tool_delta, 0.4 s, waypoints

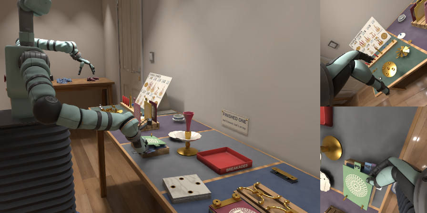R -63 431 1084, 24 29 93, 10 94 -32, 1, tips 15 30 104, 18 45 105, 6 43 104. L -509 184 1795, 0 100 0, -88 0 -47, 81, tips 13 10 103, 18 -89 104, 3 -90 105. Base. Camera 1289, 0 23 97, 100 0 0

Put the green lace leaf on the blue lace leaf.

R518499482496500500508t500498499i500504500m501506500 L501500500500500500500 B500500500
